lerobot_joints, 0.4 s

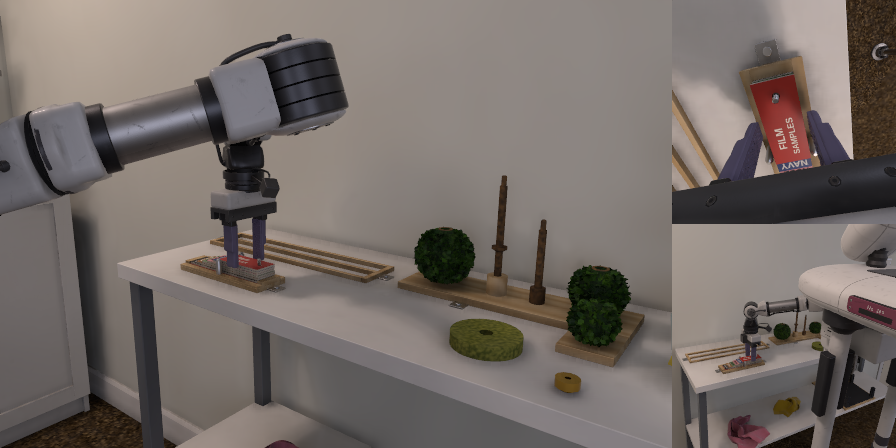R joints 44 105 -97 108 -77 79 153, 709 78 825, -1 0 -100, -100 2 1, 50. Torso joints 539. Base. Camera 46 -623 1105, 78 59 -23, 61 -80 0
{"j1.pos": 44.2, "j2.pos": 105.3, "j3.pos": -96.9, "j4.pos": 108.2, "j5.pos": -76.9, "j6.pos": 79.4, "j7.pos": 153.0, "grip.pos": 45, "t1.pos": 538.6, "forward.pos": 0.0, "left.pos": 0.0, "turn_left.pos": 0.0}

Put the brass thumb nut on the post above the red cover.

{"j1.pos": 45.2, "j2.pos": 106.0, "j3.pos": -95.7, "j4.pos": 108.1, "j5.pos": -75.9, "j6.pos": 80.4, "j7.pos": 150.6, "grip.pos": 43, "t1.pos": 538.6, "forward.pos": -0.1, "left.pos": 0.1, "turn_left.pos": 0.0}
